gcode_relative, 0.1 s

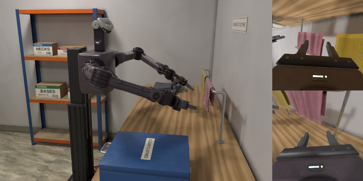R 653 -190 209, 69 61 -38, 66 -75 0, 60. L 651 186 211, 70 -60 -39, 64 77 -4, 60. Base. Camera 599 -1599 674, -18 95 -26, 98 18 0

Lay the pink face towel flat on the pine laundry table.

T1 G91 G1 X0.5 Y-0.4 Z-0.3 A0.1 B-0.1 C0.1 S60.0
T2 G91 G1 X0.6 Y-0.2 Z-0.4 A0.3 B-0.3 C-0.3 S59.8
